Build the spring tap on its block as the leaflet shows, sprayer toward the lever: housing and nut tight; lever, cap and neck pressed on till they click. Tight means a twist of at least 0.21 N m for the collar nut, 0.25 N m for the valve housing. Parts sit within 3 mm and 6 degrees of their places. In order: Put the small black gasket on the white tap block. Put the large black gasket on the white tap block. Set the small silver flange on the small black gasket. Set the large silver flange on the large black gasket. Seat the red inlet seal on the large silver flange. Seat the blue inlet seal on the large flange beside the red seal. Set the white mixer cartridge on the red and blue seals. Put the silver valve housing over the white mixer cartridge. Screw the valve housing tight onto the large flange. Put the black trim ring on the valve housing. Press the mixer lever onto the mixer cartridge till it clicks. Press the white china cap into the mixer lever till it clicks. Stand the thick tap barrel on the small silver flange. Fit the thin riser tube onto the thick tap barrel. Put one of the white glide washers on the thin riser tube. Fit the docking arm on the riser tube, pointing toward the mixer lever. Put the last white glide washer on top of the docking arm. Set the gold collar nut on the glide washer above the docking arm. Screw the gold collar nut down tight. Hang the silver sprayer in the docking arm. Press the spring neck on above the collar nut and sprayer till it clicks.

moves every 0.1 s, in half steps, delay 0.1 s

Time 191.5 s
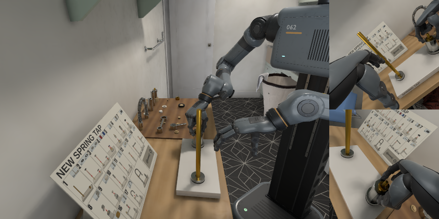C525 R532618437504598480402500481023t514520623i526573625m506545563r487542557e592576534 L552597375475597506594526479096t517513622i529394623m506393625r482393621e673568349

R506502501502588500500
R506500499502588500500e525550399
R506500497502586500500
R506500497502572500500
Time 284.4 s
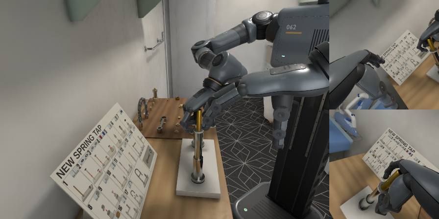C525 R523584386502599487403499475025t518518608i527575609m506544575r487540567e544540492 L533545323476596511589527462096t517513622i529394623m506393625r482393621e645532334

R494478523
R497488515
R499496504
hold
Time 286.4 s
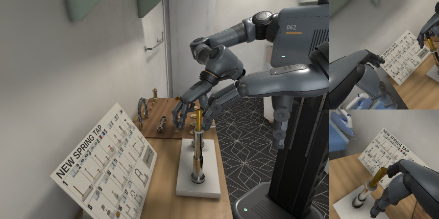C525 R521583395501599487403498478082t517498624i528595626m506598624r487540567e543538499 L533545323475596511589527462096t517513622i529394623m506393625r482393621e645532334

R475536580502510502500i499492499m500488500
R472540587504510501500i499489500m500488500e513498569
R471542591504510501500t500502498i499487500m500488500e516492570
R471542591504510501500t500508499i499488500m500488500e517488568
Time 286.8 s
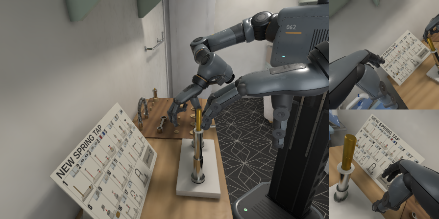C525 R515591413499599490401498485064t517503624i527583625m506583624r487540567e546538514 L533545323475596511589527462096t517513622i529394623m506393625r482393621e645532334

R470542589504512501500t500512500i499488500m500488500
R472542587504510501500t500512500i499488500m500488500
R470544589504510501500t500511500i500495500m500494500
R470542589504512501500t500510500i500495500m500495500
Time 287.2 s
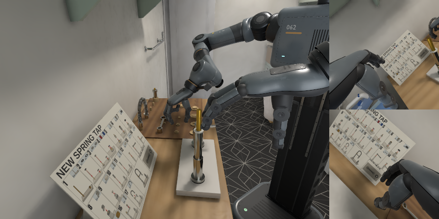C525 R508601433498600493400497493037t517516624i526569625m506570624r487540567e551536528 L533545323475596511589527462096t517513622i529394623m506393625r482393621e645532334

R471542591504512501500t500510500m500497500e524482548
R470540589504510501500t500501500i500497500e520474543
R470540589504510499500t500499500i500499500m500499500
R470542589504510501500t500503500i500499500
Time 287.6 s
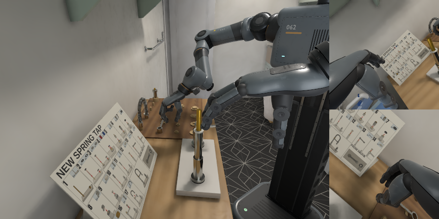C525 R501610454497600496400497501029t517522624i525567625m506567624r487540567e556532537 L533545323475596511589527462096t517513622i529394623m506393625r482393621e645532334

R470542589504512501500i500498500m500499500
R472542589504512501500t500501500i500499500
R472542589504510501500t500501500
R470540587504510499500t500501500i500501500
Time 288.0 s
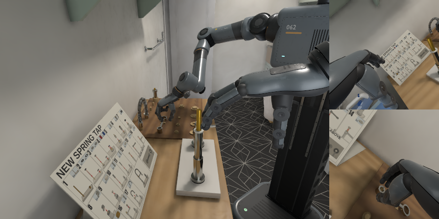C525 R495620474496600499401496509025t517525624i525566625m506566624r487540567e560530543 L533545323475596511589527462096t517513622i529394623m506393625r482393621e645532334

R473536581502510500500m500501500
R480528563502508502500t500502500e505494507
R486518541502506502500
R494508520
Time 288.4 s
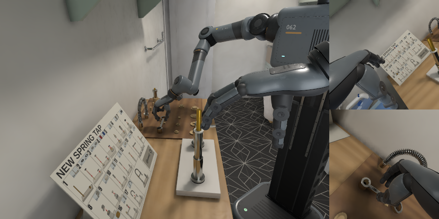C525 R490626488496600501401496515024t517527624i525567625m506567624r487540567e562529545 L533545323475596511589527462096t517513622i529394623m506393625r482393621e645532334

hold
R500500500
hold
R500506498
R497524493
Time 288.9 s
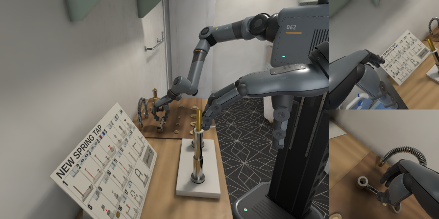C525 R490627489496600501401496516024t517527624i525567625m506567624r487540567e562530545 L533545323476596511589527462096t517513622i529394623m506393625r482393621e645532334

R496540491500498500500
R496544491
R498536492
R499520496
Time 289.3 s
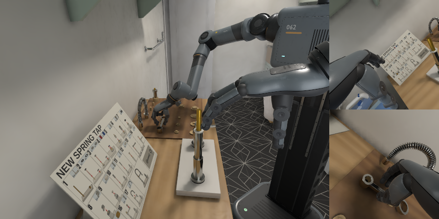C525 R489635487496600502401496515024t517527624i525567625m506567624r487540567e561537542 L533545323476596511589527462096t517513622i529394623m506393625r482393621e645532334

hold
hold
Rt500504500i500496500m500496500
Rt500505500i500495500m500495500
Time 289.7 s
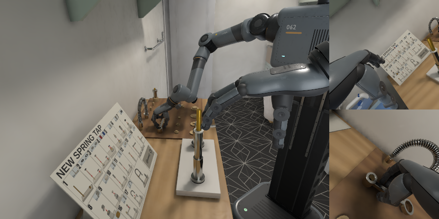C525 R489637486496600501401496515023t517527624i525566625m506567624r487540567e561538542 L533545323475596511589527462096t517513622i529394623m506393625r482393621e645532334

Rt500505500i499495500
Rt500505500i499494500m500495500
Rt500504500i499495500m500495500
Rt500505500i499494500m500495500
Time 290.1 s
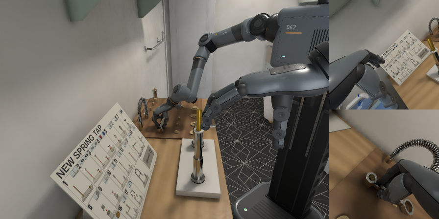C525 R489637486496600501401496515011t517533624i525560625m506560625r487540567e561538542 L533545323476596511589527462096t517513622i529394623m506393625r482393621e645532334

Rt500499500i500499500m500495500
Rt501510497i500494498m500496498r500500499
Rt503524491i499488495m500490495r500500497
Rt505536483i499482492m500486491
Rt505536482i499482492m500485491r500500497
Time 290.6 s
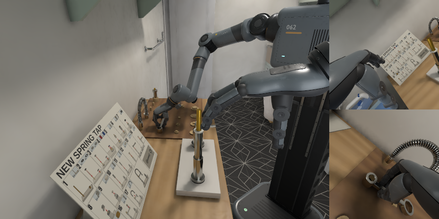C525 R489637486496600501401496515007t517534624i524558625m506558624r487540565e561538542 L533545323476596511589527462096t517513622i529394623m506393625r482393621e645532334

Rt505536482i498480491m500484491r500500497
Rr500500497
Rr500500497
Rr500500497
